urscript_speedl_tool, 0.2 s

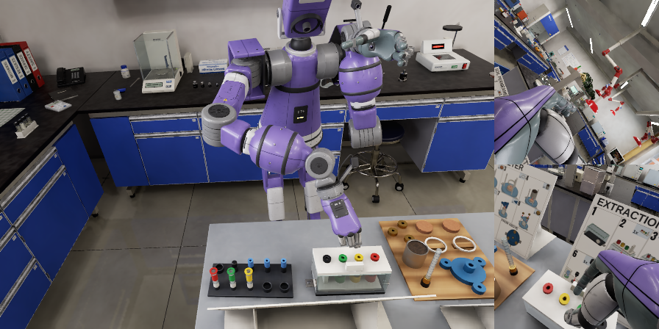R 230 652 568, 27 95 15, 15 12 -98, 14, tips 15 26 125, 15 67 126, 6 43 74, -10 40 66. L 251 203 687, -58 -7 -81, -81 4 58, 96, tips 15 12 123, 21 -106 124, 4 -106 125, -13 -107 122. Base. Camera 1670, -4 58 82, 100 7 0

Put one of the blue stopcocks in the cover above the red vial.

speedl(in_tool([0.046, -0.074, 0.059, -0.11, 0.33, -0.27]), a=5) # right
rq_move(217) # right
set_thumb([0.000, 0.000, 0.000]) # right
set_index([0.000, 0.000, 0.000]) # right
set_middle([0.000, 0.000, 0.000]) # right
set_ring([0.000, 0.000, 0.000]) # right
speedl(in_tool([0.000, 0.000, 0.000, 0.00, 0.00, 0.00]), a=5) # left
rq_move(0) # left
set_thumb([0.000, 0.000, 0.000]) # left
set_index([0.000, 0.000, 0.000]) # left
set_middle([0.000, 0.000, 0.000]) # left
set_ring([0.000, 0.000, 0.000]) # left
set_base([0.000, 0.000, 0.00])
